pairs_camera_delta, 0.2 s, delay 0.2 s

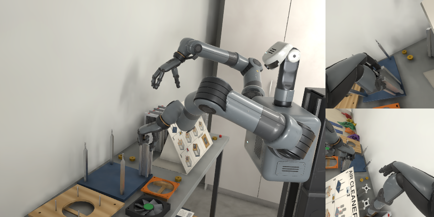R 20 -110 1494, -7 95 29, -93 4 -35, 96, tips 17 -13 122, 29 106 123, 6 107 125, -18 107 121. L -72 165 1317, -13 93 34, 97 18 -14, 12, tips 16 -26 123, 25 -64 124, 6 -45 64, -14 -43 56. Base. Camera 697, 6 -95 -29

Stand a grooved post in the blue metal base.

R: position x=+0 y=+0 z=+0 thumb thumb_x=+0 thumb_y=+0 thumb_z=+0 index index_x=+0 index_y=+0 index_z=+0 middle middle_x=+0 middle_y=+0 middle_z=+0 ring ring_x=+0 ring_y=+0 ring_z=+0 | L: position x=+0 y=+2 z=+0 rotation rx=+0.1 ry=+0.0 rz=+0.1 grip=-12 thumb thumb_x=+1 thumb_y=-2 thumb_z=+0 index index_x=+0 index_y=+2 index_z=+0 middle middle_x=+0 middle_y=+0 middle_z=+0 ring ring_x=+0 ring_y=+0 ring_z=+0 | base forward=+0 left=+0 turn_left=+0.0
